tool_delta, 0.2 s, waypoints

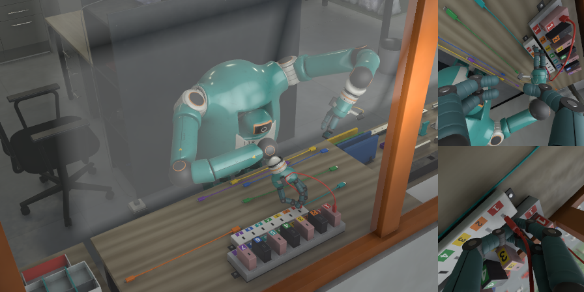R 236 1162 1365, 46 85 -23, 88 -47 3, 0, tips 0 -4 140, 12 12 146, -12 -7 141. L 329 954 1487, -44 90 -1, -23 -13 -96, 36, tips 0 27 129, 12 -26 130, -12 -26 131. Base. Camera 1233, -2 55 83, 100 4 0

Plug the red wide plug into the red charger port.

R500500501500500500500t500527481i500471484m500483487 L500500500t500501501i500500500m500500500 B500500500
